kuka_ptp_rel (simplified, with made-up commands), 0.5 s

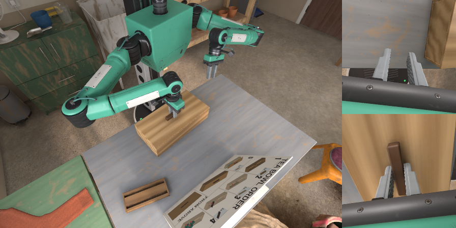R joints 86 69 -82 135 -89 94 -18, 405 -289 105, 1 0 -100, -99 10 -1, 18. L joints 75 29 -67 134 77 -95 89, 402 24 143, 17 -29 -94, -21 -94 25, 28. Torso joints 497. Base. Camera 773 -667 800, -43 42 -80, 73 69 -3

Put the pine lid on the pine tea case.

R: PTP_REL {A1 -0.10, A2 -0.03, A3 0.00, A4 -0.19, A5 0.01, A6 0.02, A7 -0.16}
R: GRIP(44.7)
L: PTP_REL {A1 0.03, A2 -0.04, A3 0.00, A4 -0.06, A5 0.03, A6 -0.01, A7 -0.02}
